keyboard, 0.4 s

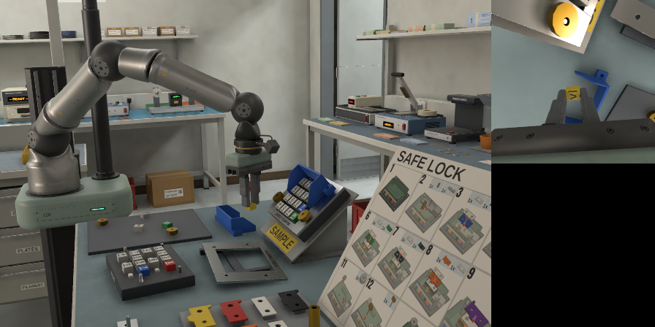R 0 356 1206, 0 100 0, -73 0 -68, 20. Base. Camera 428, -1 21 98, 100 3 0

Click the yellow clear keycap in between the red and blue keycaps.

> a62 s101 e37 x11
